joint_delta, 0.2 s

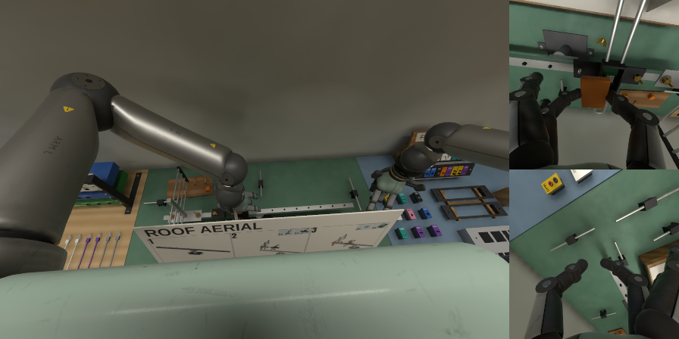R joints 93 79 -123 106 -60 -8 -43, 389 -475 184, 0 0 -100, -92 39 0, 18, tips 0 -19 145, 23 102 129, 0 17 147, -23 101 131. L joints 87 10 -122 119 -67 -29 109, 376 45 182, 21 1 -98, -5 100 0, 33, tips 0 26 144, 23 -81 144, 0 -24 146, -23 -77 145. Torso joints 935. Base. Camera 123 -8 847, 52 -3 -85, -7 -100 0

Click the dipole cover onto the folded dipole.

R500501500499501500499501t500500500i500500500m500500500r500503497 L502546487536513477451485t500468485i500503502m500548472r500499500 B500500500
